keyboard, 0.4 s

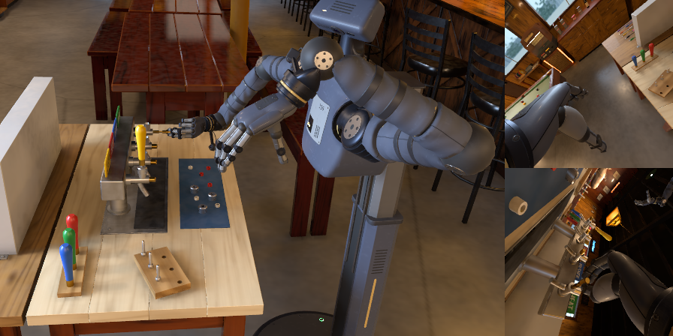R -253 819 1811, -99 -3 -16, 17 -17 -97, 7, tips 15 37 124, 24 59 125, 6 57 125, -10 43 56, -22 42 51. L 28 441 869, 0 100 0, 98 0 21, 96, tips 15 12 123, 21 -106 124, 4 -106 125, -13 -107 122, -28 -104 102. Base. Camera 969, 3 47 88, 100 -6 0

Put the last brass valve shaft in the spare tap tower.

R> a15 s3 x7
